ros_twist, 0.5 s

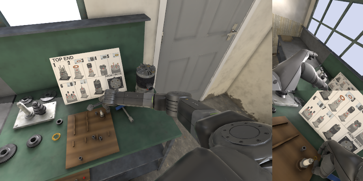R 564 -157 820, 0 0 -100, 100 -2 0, 14, tips 18 26 107, 17 67 108, 7 43 74, -10 40 66, -21 39 59. L 281 353 1431, 71 -55 -43, -63 -78 -3, 96, tips 15 12 123, 21 -106 124, 4 -106 125, -13 -107 122, -28 -104 102. Base. Head -34 45. Camera 58 -43 1474, 58 -39 -71, -55 -83 0

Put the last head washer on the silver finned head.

right_twist: {linear: {x: 0.000, y: 0.001, z: -0.022}, angular: {x: 0.00, y: 0.00, z: 0.00}}
right_gripper: {position: 0.015}
right_thumb: {thumb_x: 0.000, thumb_y: 0.000, thumb_z: 0.000}
right_index: {index_x: 0.000, index_y: 0.000, index_z: 0.000}
right_middle: {middle_x: 0.000, middle_y: 0.000, middle_z: 0.000}
right_ring: {ring_x: 0.000, ring_y: 0.000, ring_z: 0.000}
right_little: {little_x: 0.000, little_y: 0.000, little_z: 0.000}
left_twist: {linear: {x: 0.000, y: 0.000, z: 0.000}, angular: {x: 0.00, y: 0.00, z: 0.00}}
left_gripper: {position: 0.096}
left_thumb: {thumb_x: 0.000, thumb_y: 0.000, thumb_z: 0.000}
left_index: {index_x: 0.000, index_y: 0.000, index_z: 0.000}
left_middle: {middle_x: 0.000, middle_y: 0.000, middle_z: 0.000}
left_ring: {ring_x: 0.000, ring_y: 0.000, ring_z: 0.000}
left_little: {little_x: 0.000, little_y: 0.000, little_z: 0.000}
cmd_vel: {linear: {x: 0.000, y: 0.000}, angular: {z: 0.000}}
head: {pan: 0.00, tilt: 0.00}
